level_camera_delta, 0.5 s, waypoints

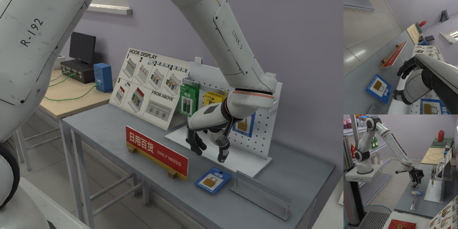R 123 447 675, 23 94 26, -75 0 66, 51, tips 21 30 177, 33 102 178, 9 103 178, -14 57 93, -30 55 84. Base. Camera 542, 1 43 90, 100 -1 0

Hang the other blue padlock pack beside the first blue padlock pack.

R505525470471499524501t500499500m500500500r500500500l501500500 B500500500
